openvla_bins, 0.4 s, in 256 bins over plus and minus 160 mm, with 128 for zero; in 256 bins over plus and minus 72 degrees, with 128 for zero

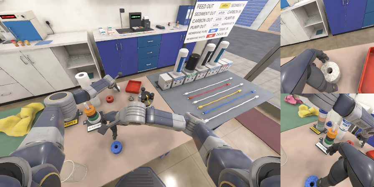R -156 183 470, -25 82 51, -69 -52 50, 83, tips 15 -2 125, 23 96 125, 6 96 125, -10 40 66, -21 39 60. L -225 -52 871, 26 50 83, 65 55 -53, 75, tips 15 -2 125, 24 -91 126, 7 -91 126, -10 -40 66, -21 -39 60. Base. Head 0 46. Camera 1494, 0 -70 -72

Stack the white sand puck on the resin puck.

128 128 128 128 128 128 221 128 128 128 128 128 128 128 128 128 128 128 128 128 128 128 128 130 130 128 128 128 183 128 127 128 128 129 128 128 128 128 128 127 128 128 128 129 128 128 128 128 128
